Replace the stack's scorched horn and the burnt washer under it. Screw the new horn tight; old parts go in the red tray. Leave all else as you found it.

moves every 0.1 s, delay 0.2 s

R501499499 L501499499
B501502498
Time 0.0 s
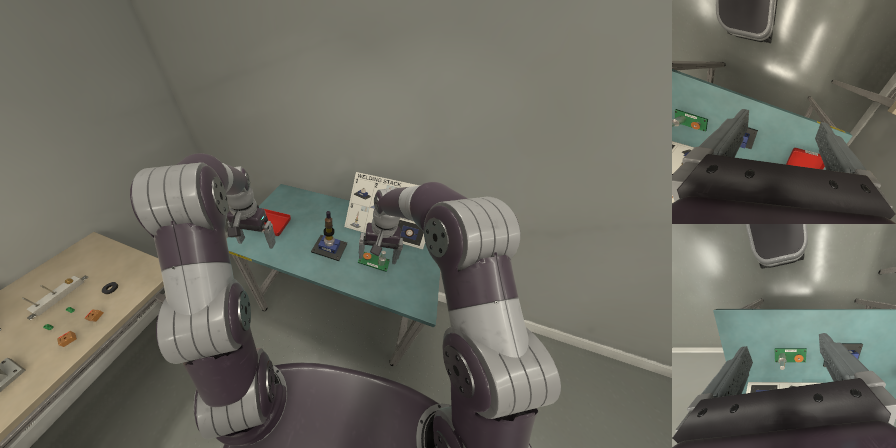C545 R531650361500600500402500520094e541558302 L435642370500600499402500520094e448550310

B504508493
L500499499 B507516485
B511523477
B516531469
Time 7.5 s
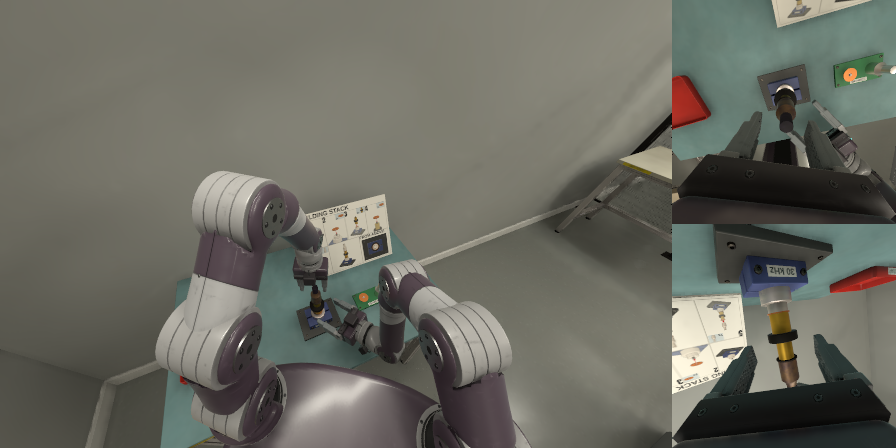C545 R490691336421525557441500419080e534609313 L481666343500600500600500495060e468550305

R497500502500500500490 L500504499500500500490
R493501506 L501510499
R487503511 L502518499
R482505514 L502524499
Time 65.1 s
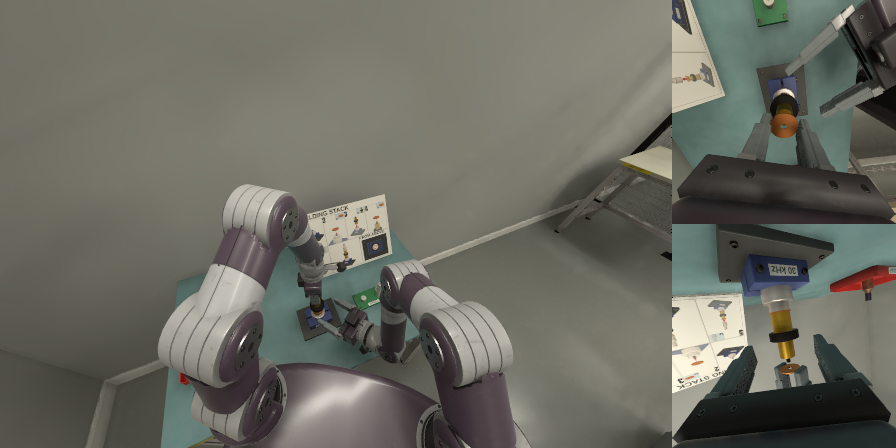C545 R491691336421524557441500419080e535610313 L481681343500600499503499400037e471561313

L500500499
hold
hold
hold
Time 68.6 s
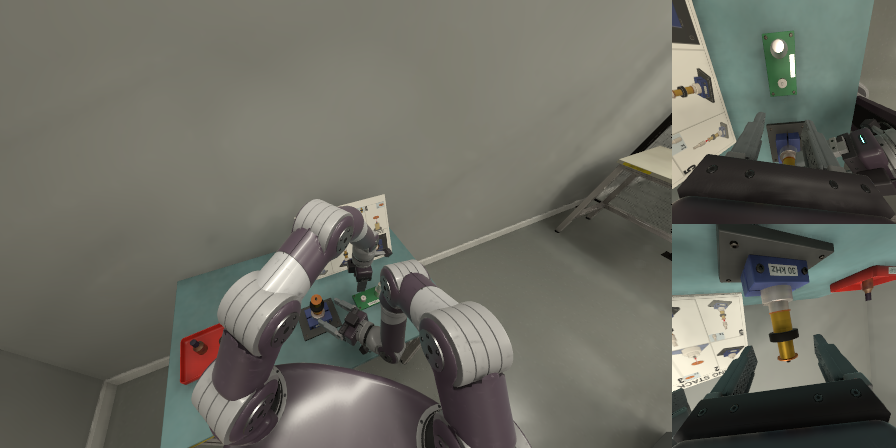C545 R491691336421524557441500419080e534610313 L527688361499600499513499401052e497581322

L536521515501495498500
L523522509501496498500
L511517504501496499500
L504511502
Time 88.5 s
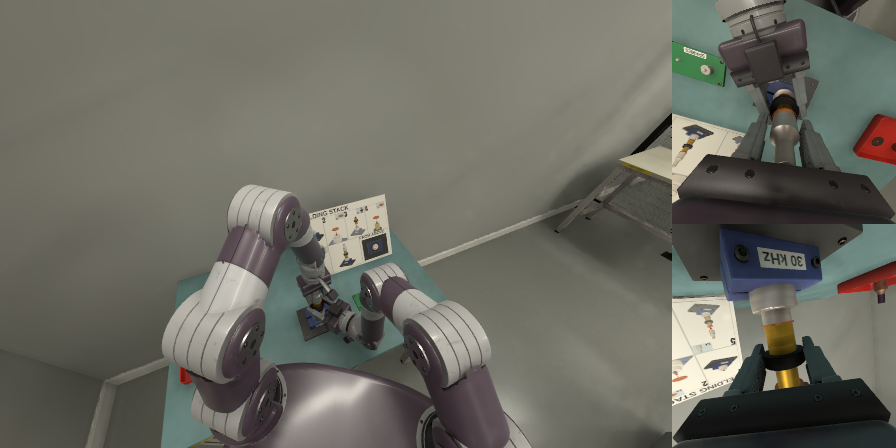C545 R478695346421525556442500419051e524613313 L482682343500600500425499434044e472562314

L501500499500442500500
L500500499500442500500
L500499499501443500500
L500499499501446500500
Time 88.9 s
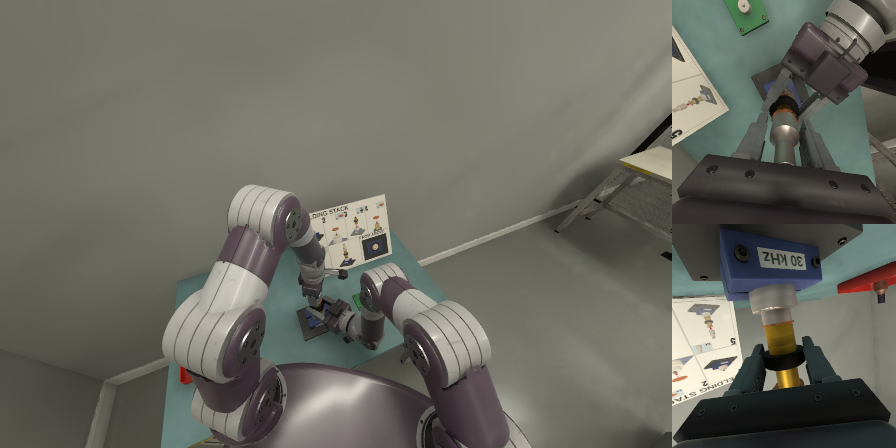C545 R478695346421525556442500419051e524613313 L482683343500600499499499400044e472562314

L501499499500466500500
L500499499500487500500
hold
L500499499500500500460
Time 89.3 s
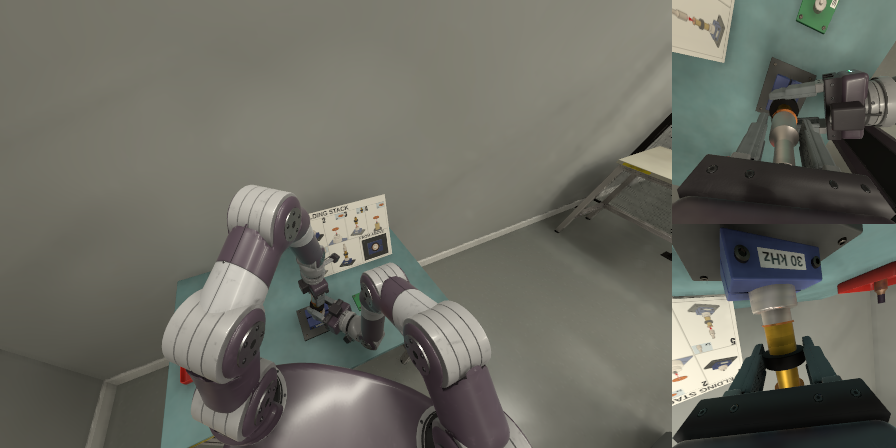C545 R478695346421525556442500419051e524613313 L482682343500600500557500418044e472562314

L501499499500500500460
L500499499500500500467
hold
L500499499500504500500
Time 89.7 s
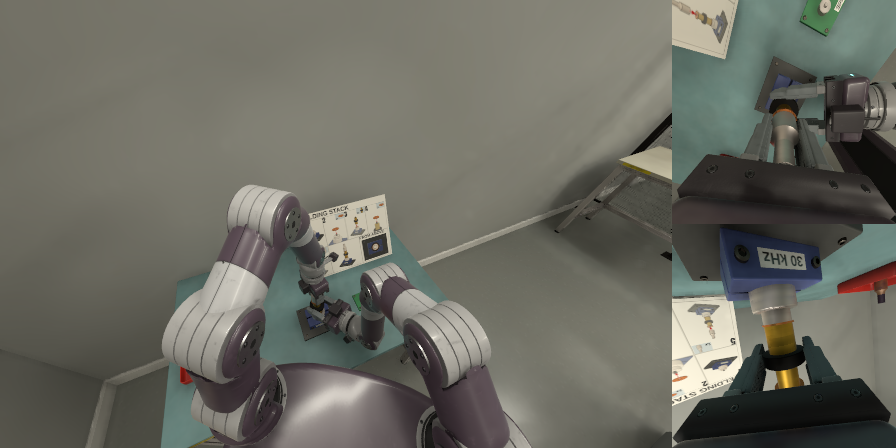C545 R478695346421525556442500419051e524613313 L482682343500600500557500418033e472562314

L500499499500523500500
L500500499500545500500
L500499499500556500500
L500499499500557500500
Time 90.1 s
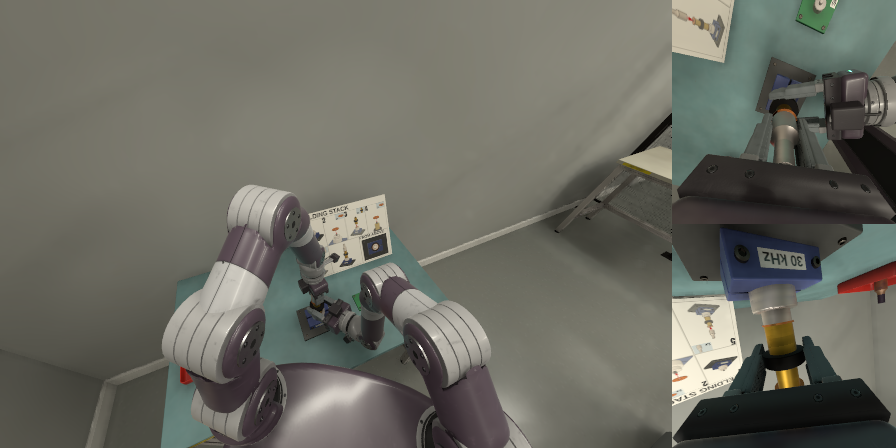C545 R478695346421525556442500419051e524613313 L482682343500600500528500404033e472562314

L500499500500557500500
L500499500500558500500
L500499500500558500500
L500499500500558500500
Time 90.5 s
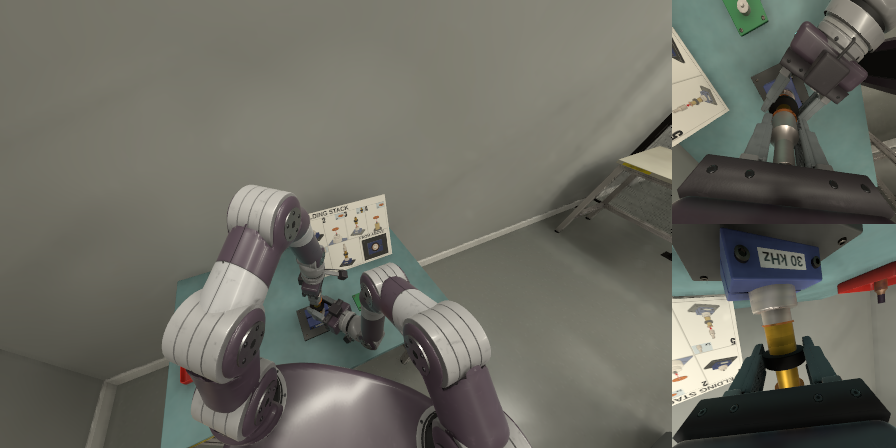C545 R478695346421525556442500419051e524613313 L482682343500600500458499409033e472562314

L500499500500558500500
L500500500500558500500
L501500500500558500500
L501500500500557500500
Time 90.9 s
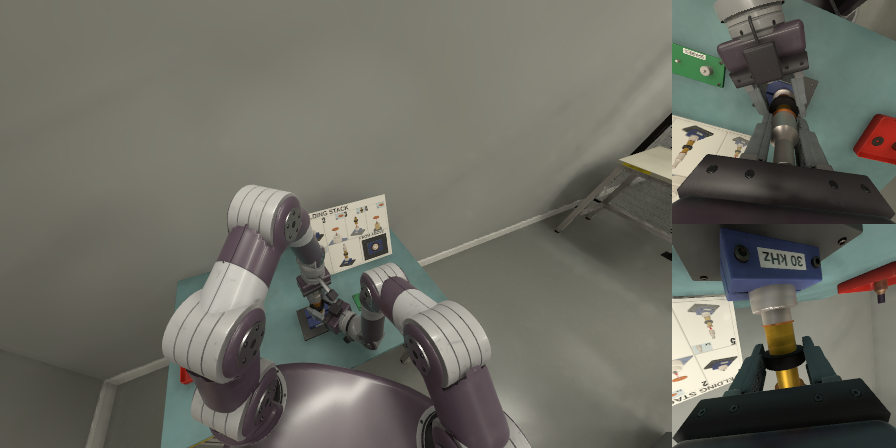C545 R478695346421525556442500419051e524613313 L482682343500600500404500472033e472562314

L501500500500557500500
L501500500500557500500
L501499500500558500500
L501499500500558500500
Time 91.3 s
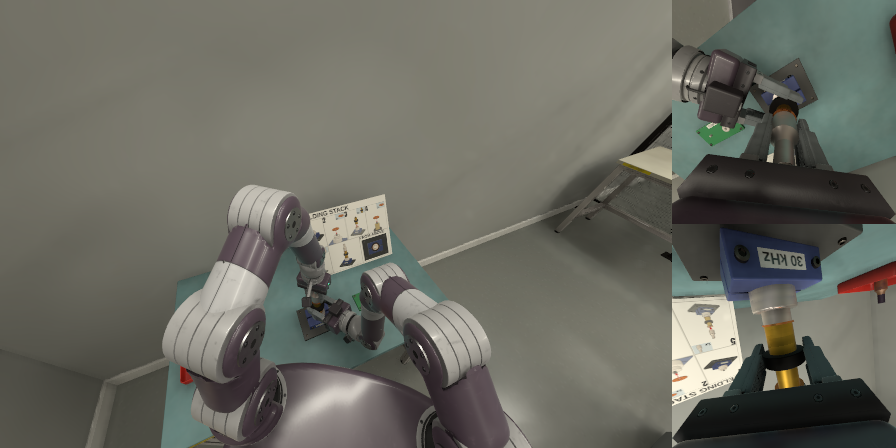C545 R478695346421525556442500419051e524613313 L482683343500600500420500560033e472562314

L501499500500558500500
L501499500500558500500
L501499500500557500500
L501499500500558500500
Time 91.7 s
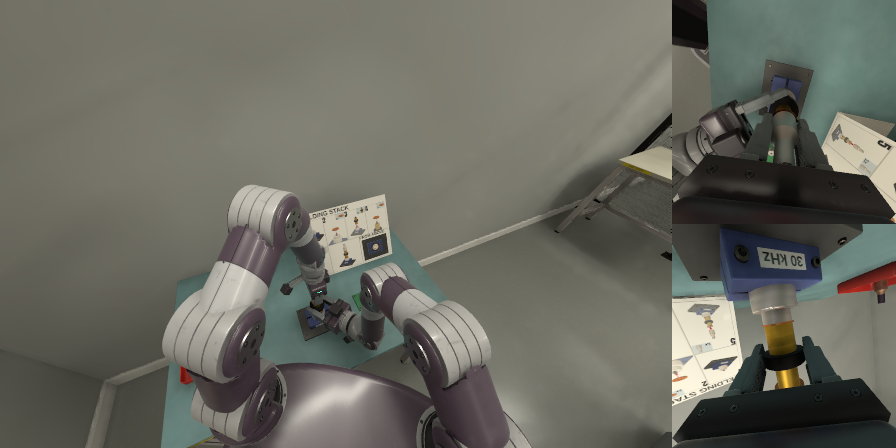C545 R478695346421525556442500419051e524613313 L482683343500600500491500600033e472562314

L501499500500558500500
L501500499500559500500
L501500499500558500500
L501500499500554500500
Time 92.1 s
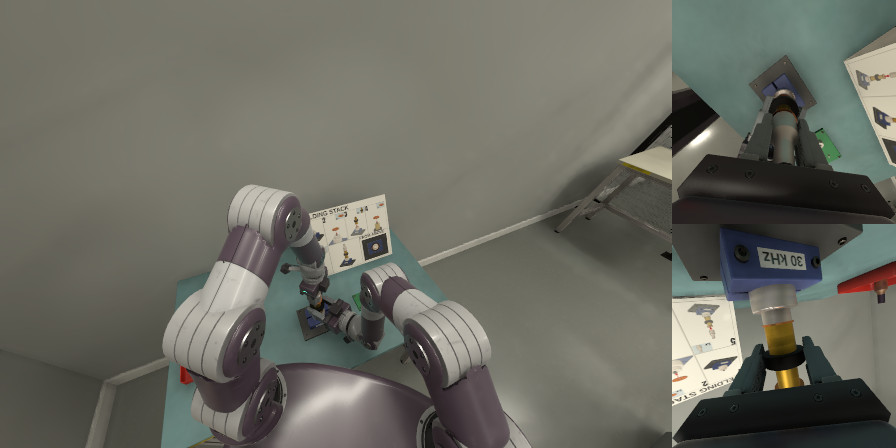C545 R478695346421525556442500419051e524613313 L482683343500600500568501573033e472562314

L501499499500534500500
hold
L501499499500502500500
hold
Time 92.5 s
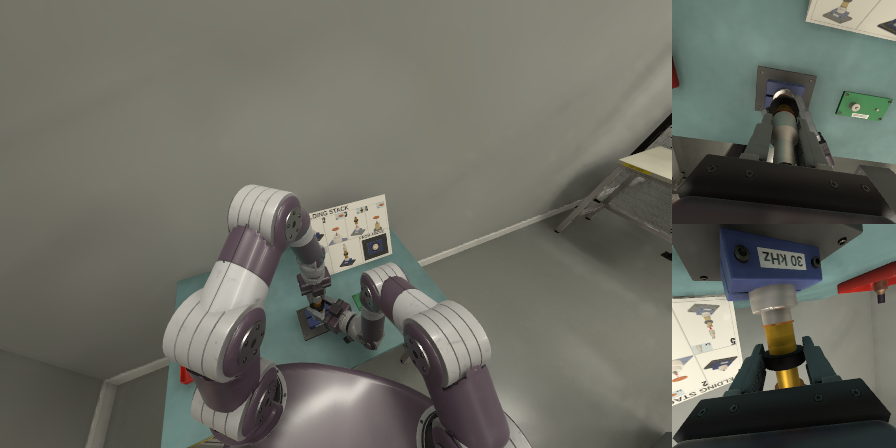C545 R478695346421525556442500419051e524613313 L482683343500600500595500531033e472562314

L501499499500500500512
hold
hold
hold
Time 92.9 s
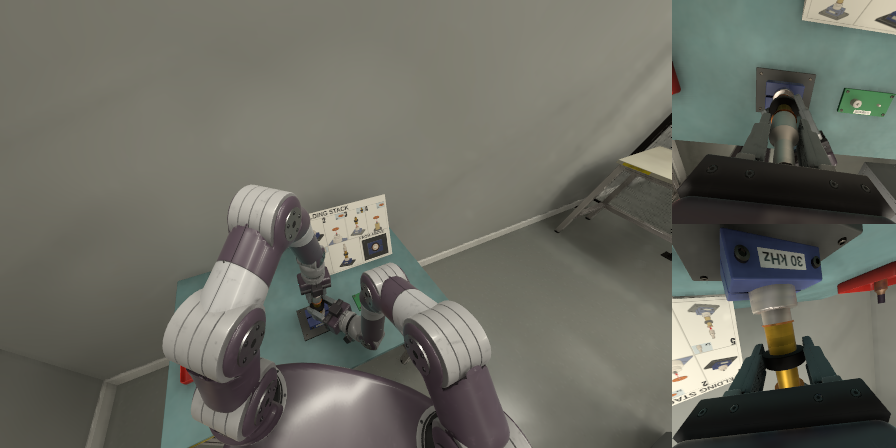C545 R478695346421525556442500419051e524613313 L482683343500600500595500530045e472562314

L500500499500496500500
L500500499500477500500
L500499499500456500500
L500499499500445500500
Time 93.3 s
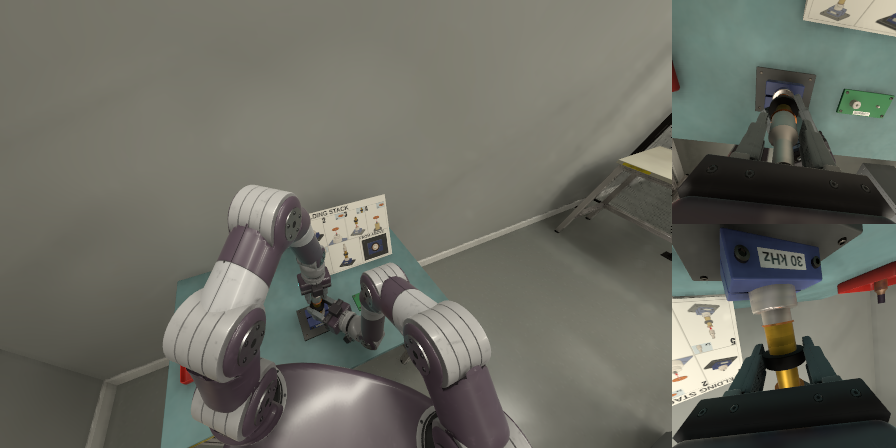C545 R478695346421525556442500419051e524613313 L482683343500600499591501542045e472562314

L500499499500442500500
L500499499500441500500
L500499499500442500500
L500499499500442500500
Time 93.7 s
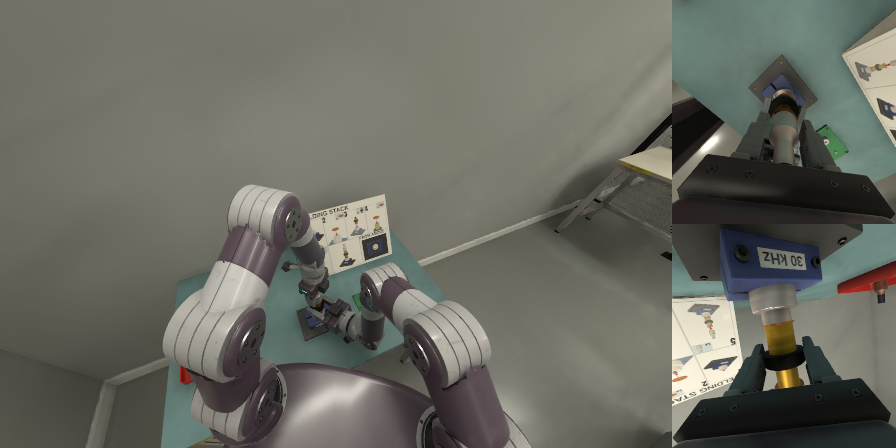C545 R478695346421525556442500419051e524613313 L482683343500600500531500595045e472562314

L501499499500443500500
L501499500500443500500
L500500499500442500500
L500500499500442500500
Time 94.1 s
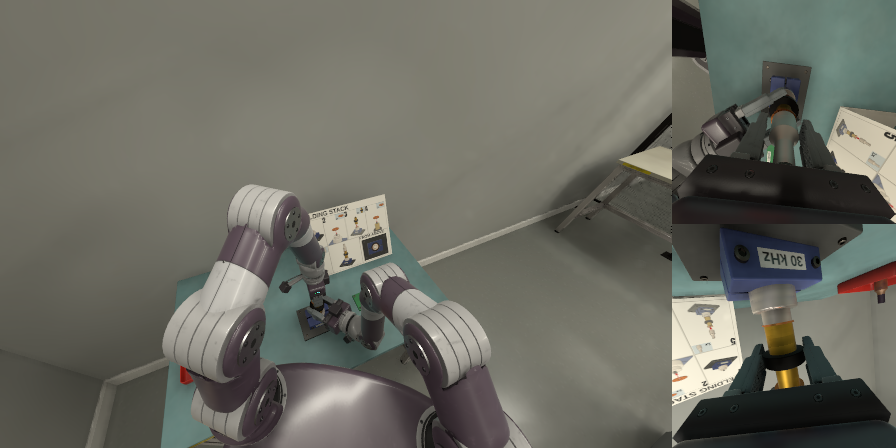C545 R478695346421525556442500419051e524613313 L482683343500600500442500581045e472562314

L500499499500443500500
L501499499500442500500
L500499499500442500500
L500499499500442500500
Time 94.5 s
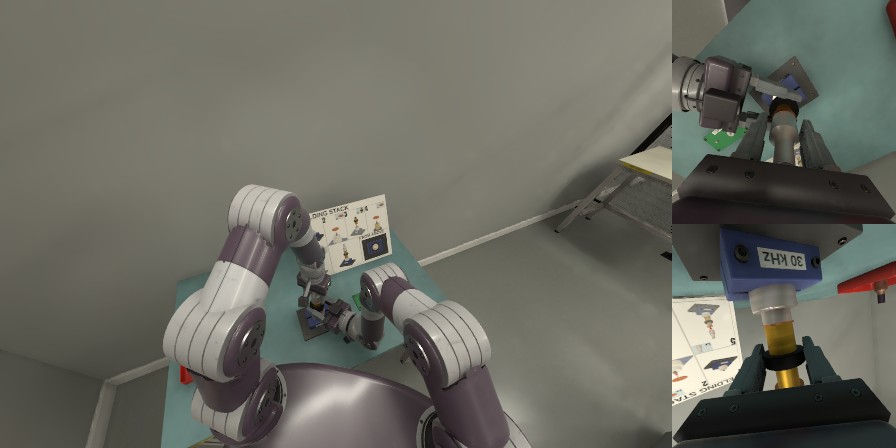C545 R478695346421525556442500419051e524613313 L482683343500600500402500522045e472562314

L500499499500442499500
L501499499500442499500
L500499499500443500500
L500499499500442500500
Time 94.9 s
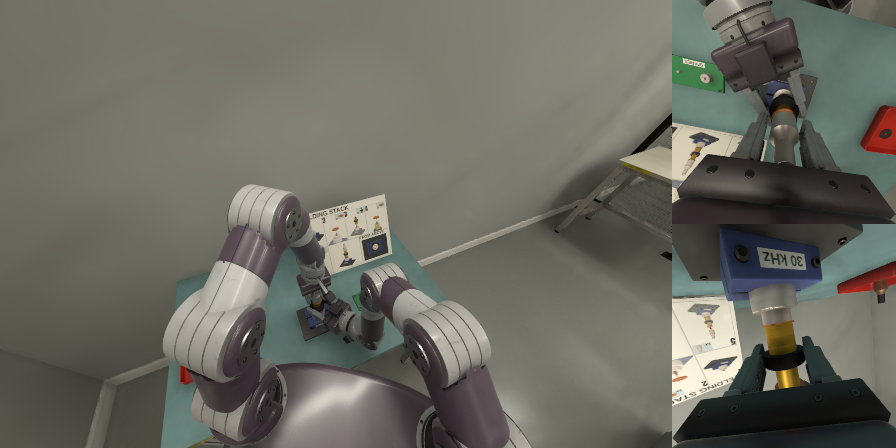C545 R478695346421525556442500419051e524613313 L482683343500600500418500442045e472562314

L500500499500443500500
L501500499500442500500
L501499499500442500500
L500499499500443500500
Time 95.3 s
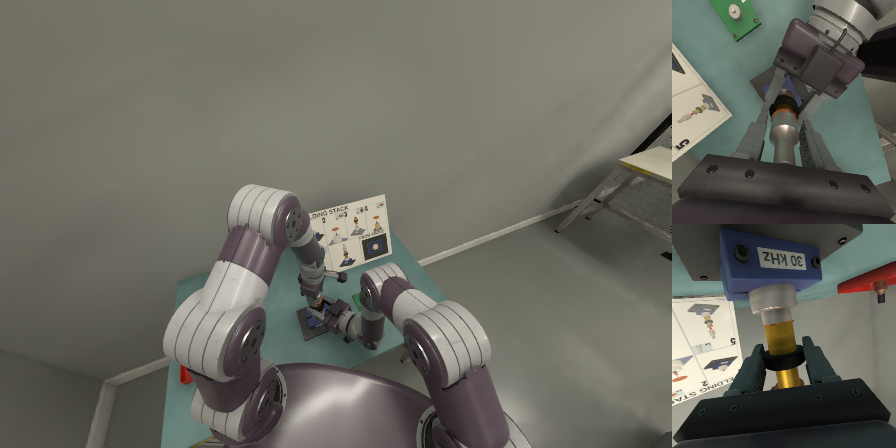C545 R478695346421525556442500419051e524613313 L482683343500600499498499400045e472562314

L500499499500446500500
L500499499500466500500
L501499499500486500500
hold
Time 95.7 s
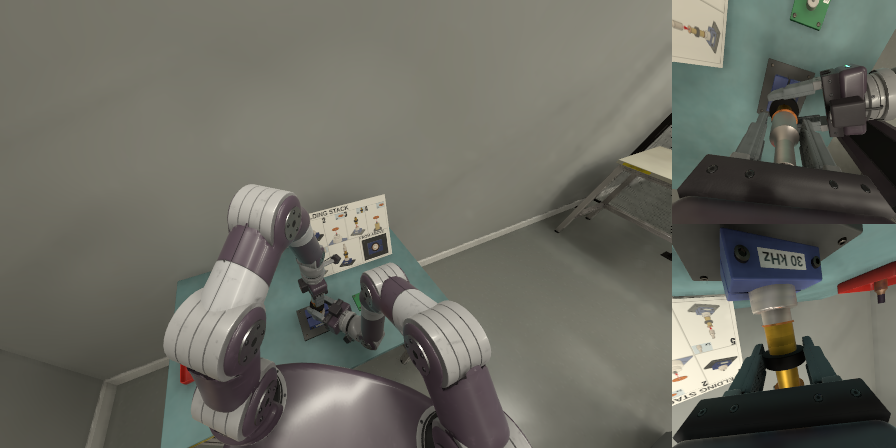C545 R478695346421525556442500419051e524613313 L482683343500600499557499418045e472562314

L500499499501500500460
L500499499501501500460
L500500499500501500460
L500500499500500500490
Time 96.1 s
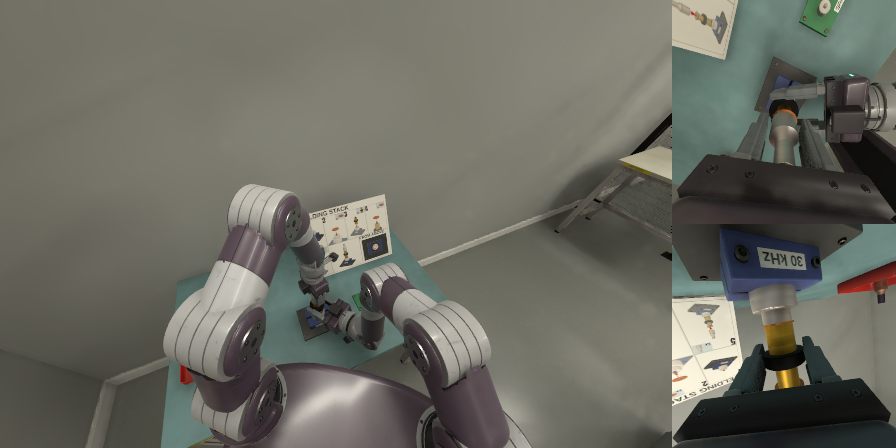C545 R478695346421525556442500419051e524613313 L482683343500600500557500418033e472562314

L500500499500504500490
L500500499500523500490
L500500499500544500500
L500500499500556500500
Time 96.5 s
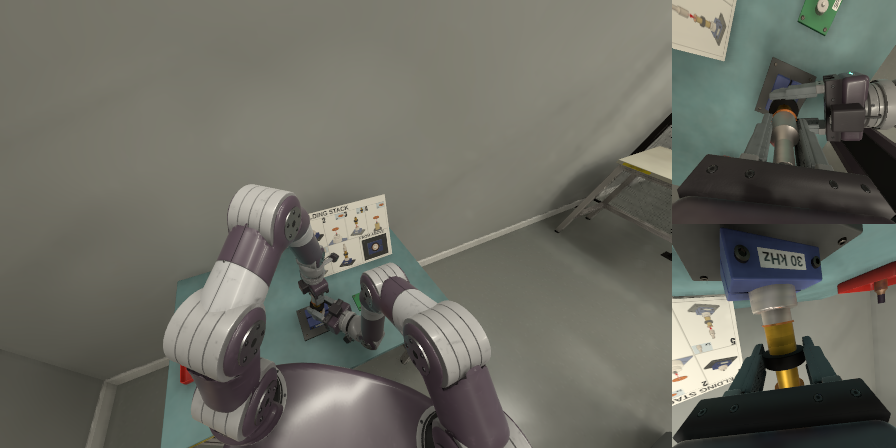C545 R478695346421525556442500419051e524613313 L482683343500600500546500411033e472562314

L500500499500558500500
L500500500500558500500
L500500500501558500500
L500500500501558500500
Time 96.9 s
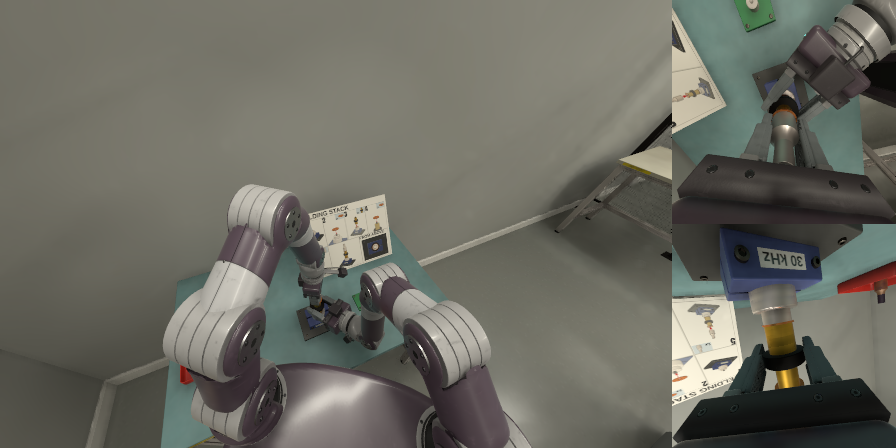C545 R478695346421525556442500419051e524613313 L482683343500600499467499406033e472562314

L500500500501558500500
L500500500501558500500
L500500500501558500500
L500500500501558500500
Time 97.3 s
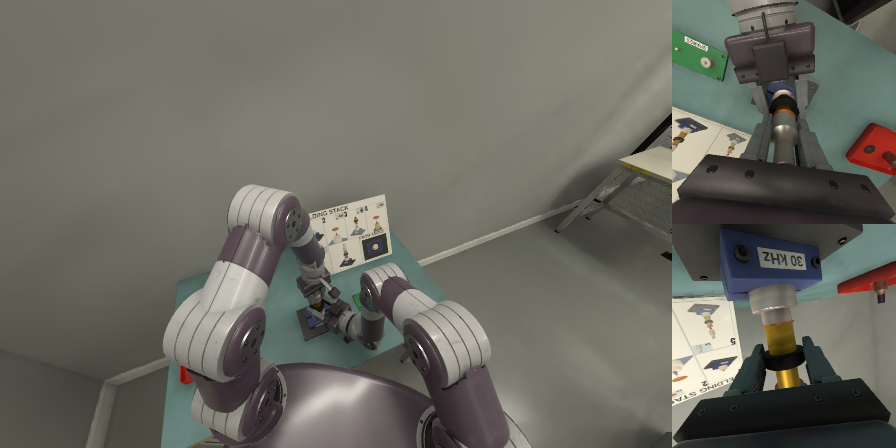C545 R478695346421525556442500419051e524613313 L482683343500600499408500461033e472562314

L501500500501558500500
L501500500501558500500
L501500500501558500500
L501500500501558500500
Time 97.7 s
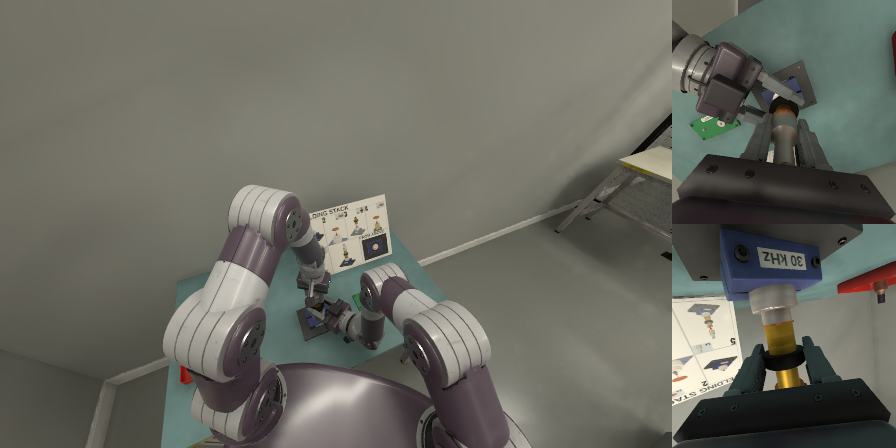C545 R478695346421525556442500419051e524613313 L482683343499600499414500551033e472562314

L501500500501559499500
L501500500501558499500
L501500500500558499500
L501500500500558499500
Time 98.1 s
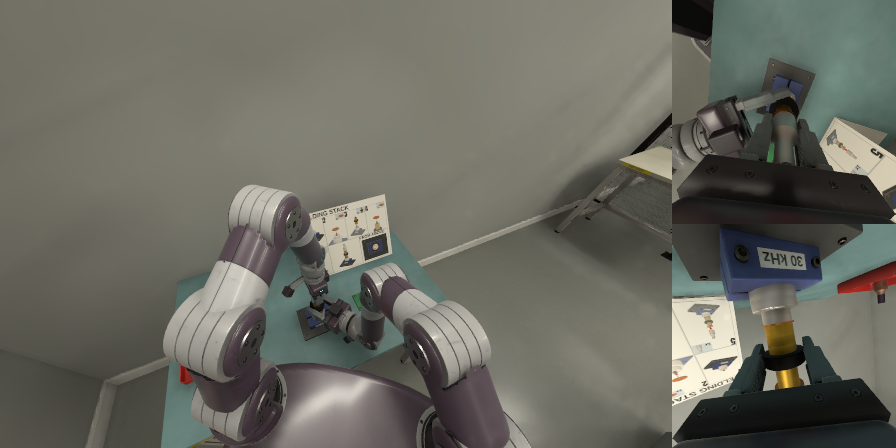C545 R478695346421525556442500419051e524613313 L482683343499600499471500596033e472562314

L501500500500557499500
L501500499500558500500
L501500499500558500500
L501500499500558499500
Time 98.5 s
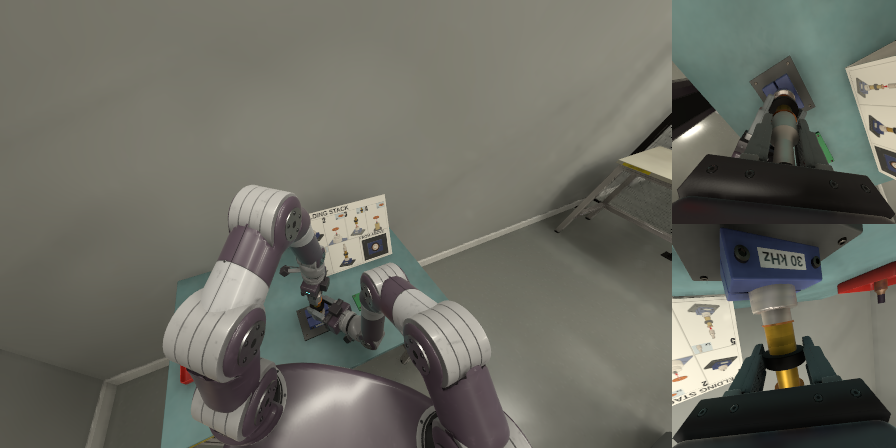C545 R478695346421525556442500419051e524613313 L482683343499600500551501586033e472562314

L501500499500554500500
L501500499500534500500
L501500499500513500500
hold
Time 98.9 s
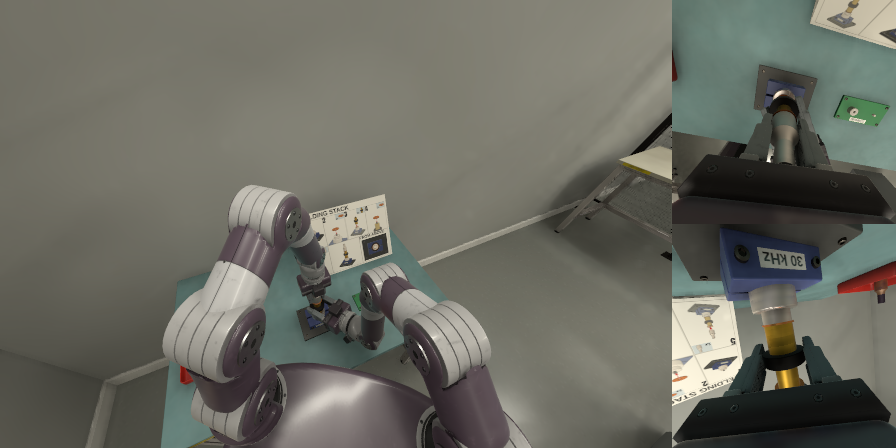C545 R478695346421525556442500419051e524613313 L482683343500600500595500532033e472562314

hold
L501500499500500500512
hold
hold
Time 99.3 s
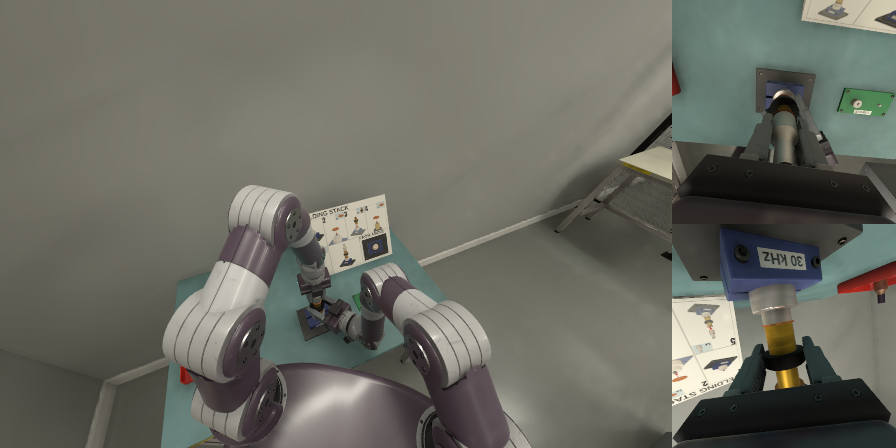C545 R478695346421525556442500419051e524613313 L482683343500600500596500529045e472562314

L500499499
L500499499500487500500
L500499499500465500500
L500499499500448500500
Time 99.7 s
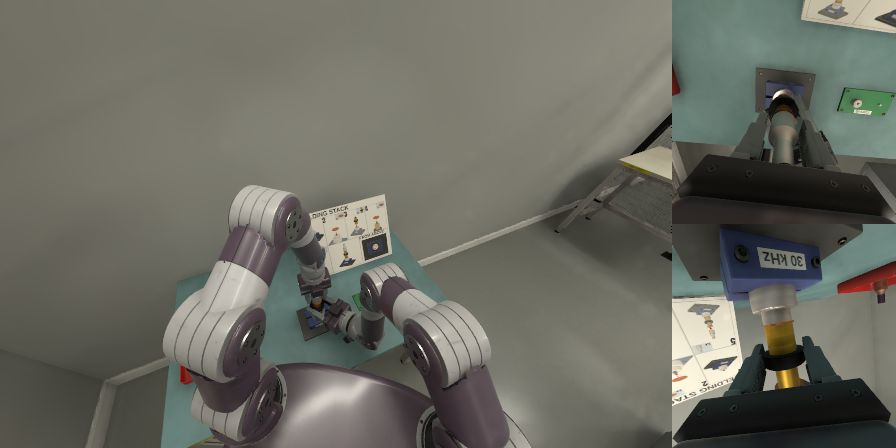C545 R478695346421525556442500419051e524613313 L482683343500600500594501535045e472562314

L500499499500443500500
L500499499500442500500
L500499499500442500500
L500499499500443500500
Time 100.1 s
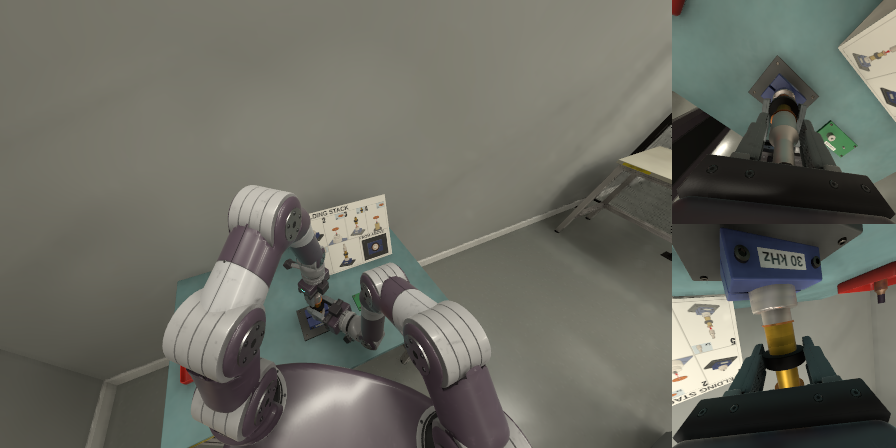C545 R478695346421525556442500419051e524613313 L482683343500600500532500595045e472562314

L501499499500442500500
L501499499500442500500
L500499499500442500500
L500500499500442500500
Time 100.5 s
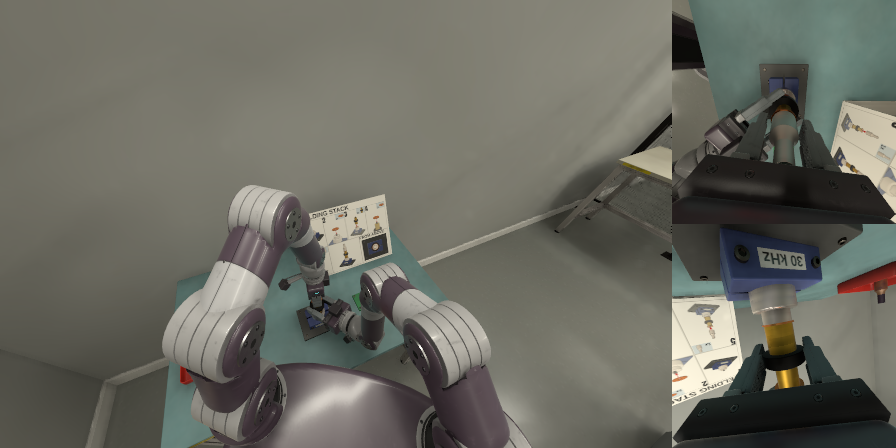C545 R478695346421525556442500419051e524613313 L482683343500600500461500592045e472562314

L500500499500442500500
L501499499500442500500
L500499499500442500500
L500499499500442499500
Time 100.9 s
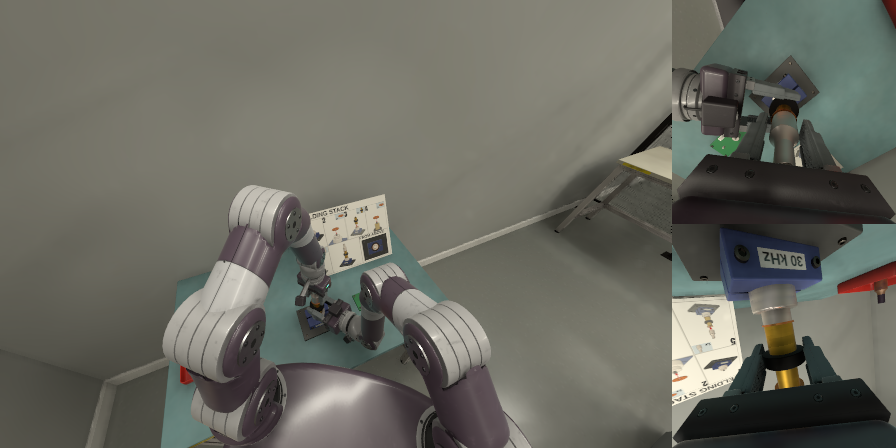C545 R478695346421525556442500419051e524613313 L482683343499600500403500522045e472562314

L500499499500443499500
L501499499500442500500
L501500499500443500500
L500499499500443500500
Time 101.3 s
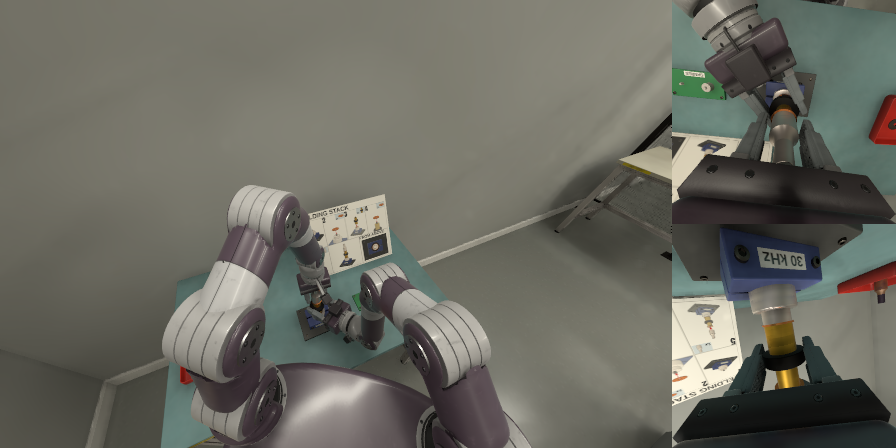C545 R478695346421525556442500419051e524613313 L482683343500600499413500451045e472562314

L500499499500442500500
L500499500500442500500
L501499499500443500500
L500499499500443500500
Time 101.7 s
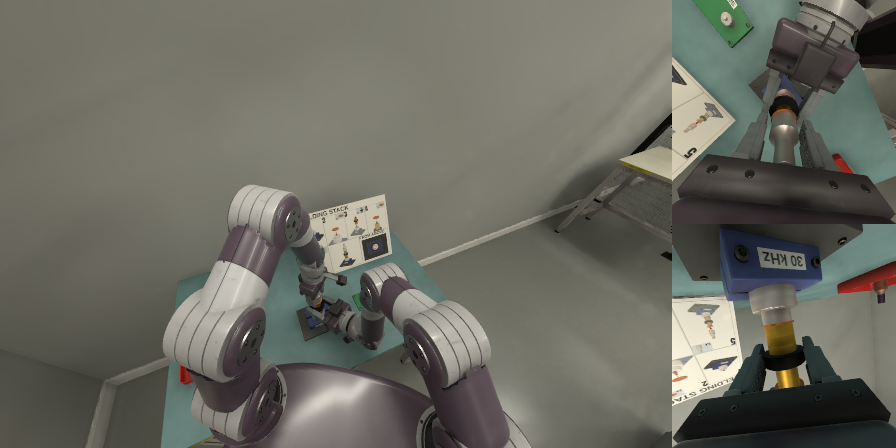C545 R478695346421525556442500419051e524613313 L482683343500600499478499403045e472562314

L500499499500442500500
L500500499500455500500
L501500499500477500500
hold
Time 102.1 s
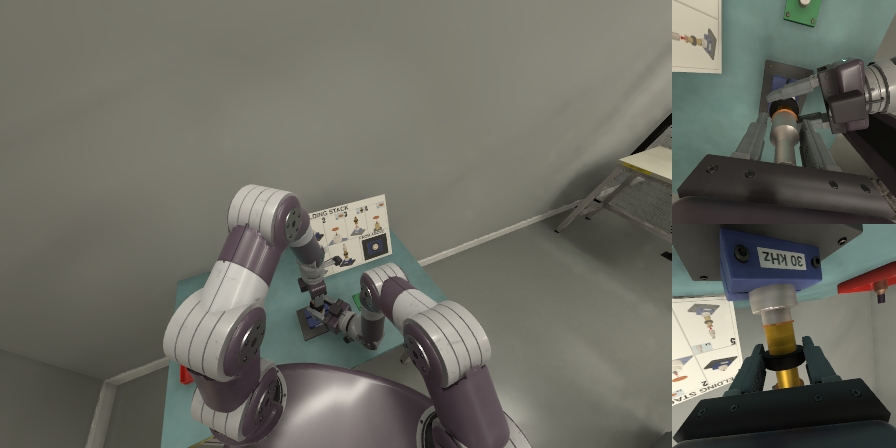C545 R478695346421525556442500419051e524613313 L482683343500600499555499417045e472562315

hold
L500499499501501500460
L500499499501501500460
L500499499500500500463
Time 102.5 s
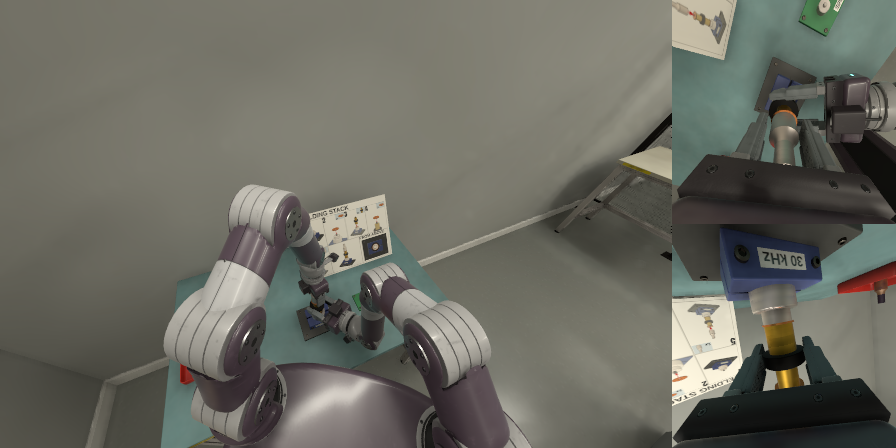C545 R478695346421525556442500419051e524613313 L482683343500600500556500417033e472562314

hold
L500499499500511500500
L500499499500532501500
L500499499500547501500
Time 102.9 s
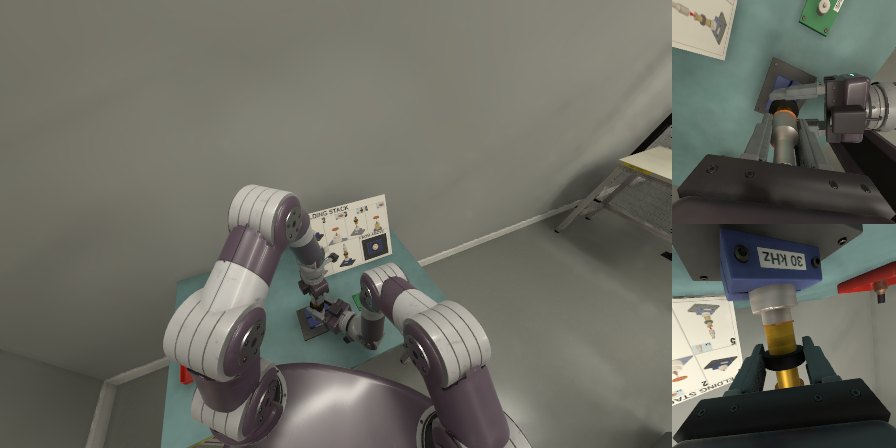C545 R478695346421525556442500419051e524613313 L482683343500600500552500415033e472562314

L500499499500553500500
L500499499500553500500
L500499500501553500500
L500499500501553500500
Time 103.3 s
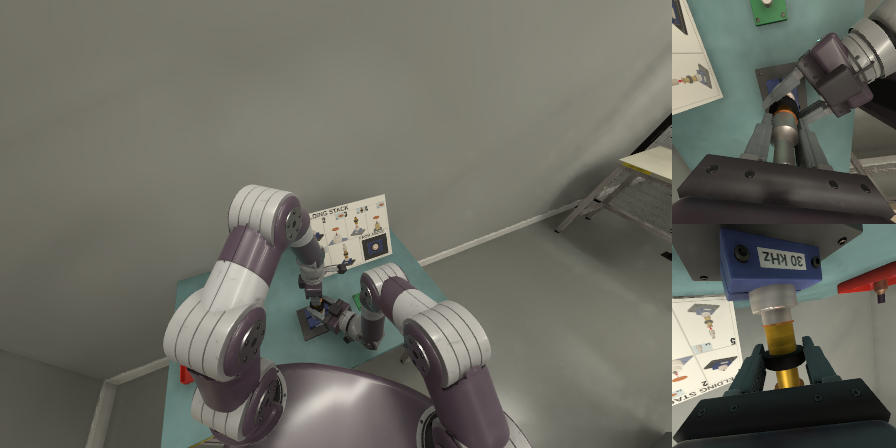C545 R478695346421525556442500419051e524613313 L482683343500600499484499401033e472562315

L500499500501552500500
L500499500501554500500
L500499500501554500500
L500499500501553500500
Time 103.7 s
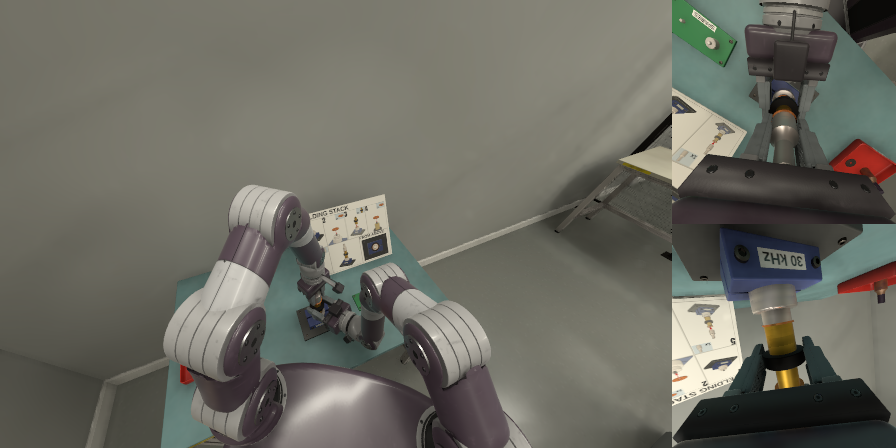C545 R478695346421525556442500419051e524613313 L482683343500600499420499440033e472562315

L500499500501553500500
L500499500501553500500
L501499500501553500500
L501499500501553500500
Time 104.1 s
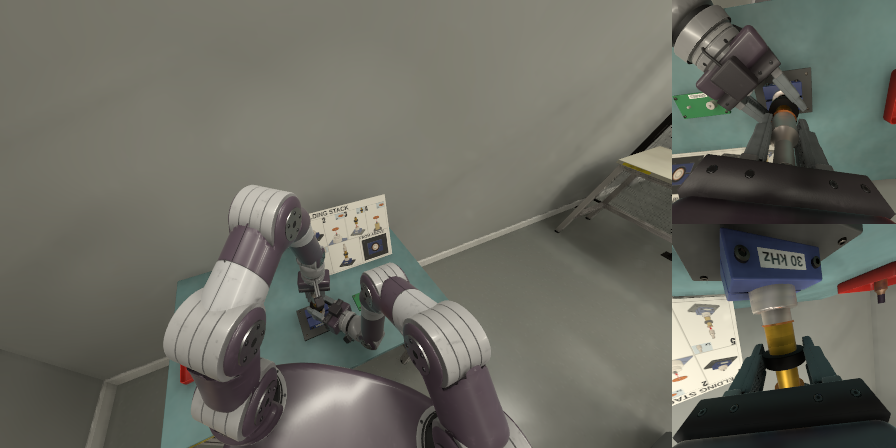C545 R478695346421525556442500419051e524613313 L482683343499600499403500523033e472562315

L501499500501552499500
L501499500501553499500
L501499500501553499500
L501499500500552500500
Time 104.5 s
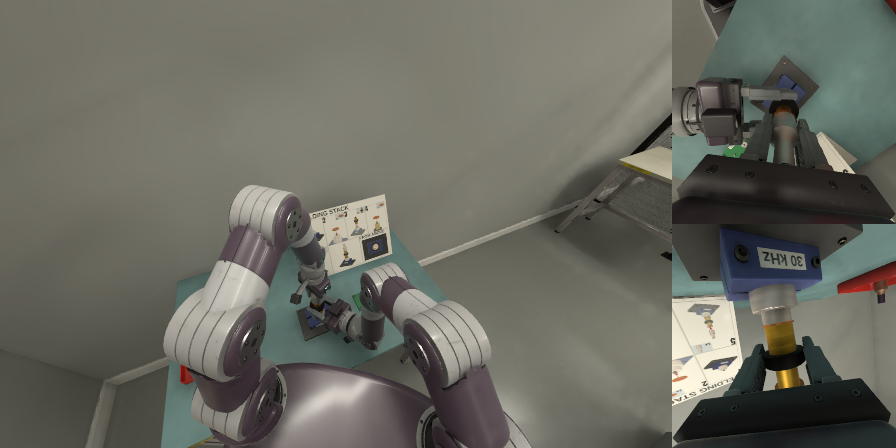C545 R478695346421525556442500419051e524613313 L482683343499600499438500578033e472562315

L501499500500553500500
L501499500500553499500
L501499500500552500500
L501499499500551500500
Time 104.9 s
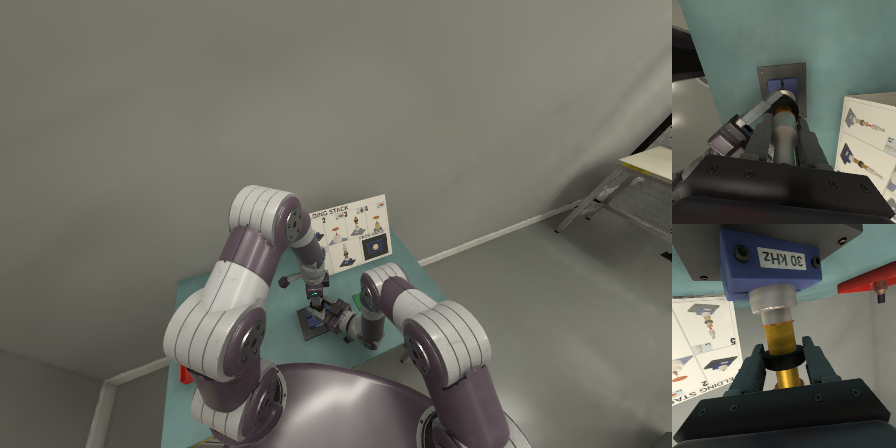C545 R478695346421525556442500419051e524613313 L482683343499600500508500600033e472562315

L501499499500546500500
L501499499500541500500
L501499499500536500500
L501499499500533500500
